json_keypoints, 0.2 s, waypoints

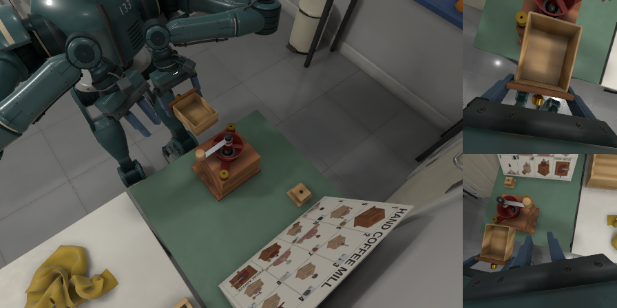R 426 -48 273, 48 23 -84, 43 -90 0, 30. L 334 89 170, 38 5 -92, 11 -99 0, 99. Base. Camera 841 -138 849, -37 31 -87, 58 81 4
{"right": {"points": [368.1, -76.6, 374.6, 415.5, -26.1, 273.5, 437.0, -70.8, 273.4]}, "left": {"points": [287.6, 83.5, 280.3, 340.5, 29.9, 169.4, 327.0, 148.6, 169.9]}, "base": [0.0, 0.0, 0.000]}

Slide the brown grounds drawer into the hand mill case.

{"right": {"points": [368.1, -76.4, 374.5, 415.5, -25.8, 273.5, 437.0, -70.5, 273.4]}, "left": {"points": [275.9, 69.6, 227.5, 329.6, 21.0, 117.3, 316.2, 129.7, 117.3]}, "base": [0.1, 0.0, 0.000]}
